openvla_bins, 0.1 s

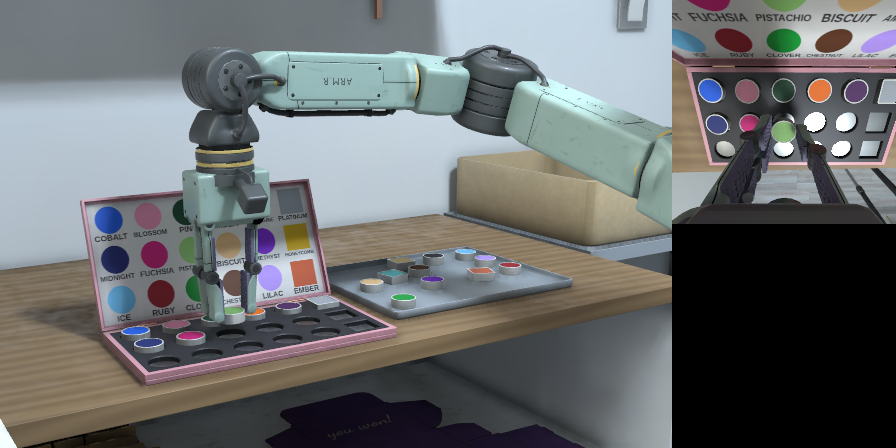R -119 85 1046, 1 98 20, 87 -11 47, 30. Base. Camera 345, -1 -98 -20

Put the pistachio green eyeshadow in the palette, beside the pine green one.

128 129 128 128 128 128 58 128 128 128
